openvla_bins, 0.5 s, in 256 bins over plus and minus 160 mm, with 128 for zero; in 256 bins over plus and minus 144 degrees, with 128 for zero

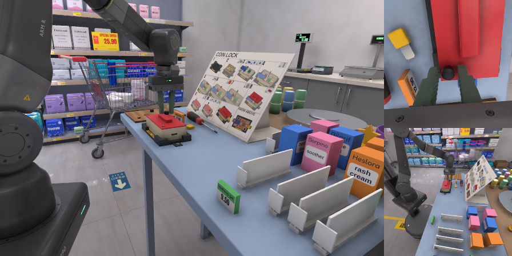R -89 -61 775, -3 94 33, -88 14 -46, 25. Base. Camera 266, 3 -94 -33

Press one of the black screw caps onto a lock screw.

129 127 127 128 128 128 59 128 128 128
